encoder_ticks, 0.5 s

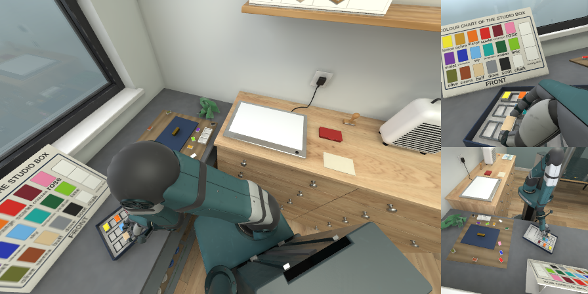R joints -69 36 142 -59 65, 200 463 38, -30 74 -60, 93 38 0, 14, tips 16 27 124, 15 68 125, 6 44 67. Torso joints 568. Base. Camera 8 146 710, 54 -22 -81, -37 -93 0
1265,2453,3668,1375,2791,14,16,27,124,15,68,125,6,44,67,568,0,0,2048

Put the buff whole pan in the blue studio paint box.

1265,2480,3654,1371,2784,0,16,32,123,15,63,124,6,44,68,568,0,0,2048
